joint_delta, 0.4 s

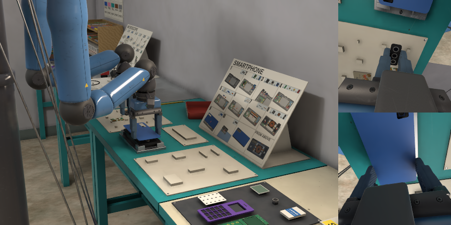R joints -31 -6 112 0 -106 -59, 350 -52 48, 0 0 -100, 100 0 0, 79. L joints -12 -11 121 0 -110 -78, 349 158 67, 0 0 -100, -100 0 0, 19. Torso joints 702. Base. Camera -170 -1396 585, 39 87 -31, 91 -41 0

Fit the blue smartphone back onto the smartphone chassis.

R499496485500519501497 L500500500500500500498 B500500500
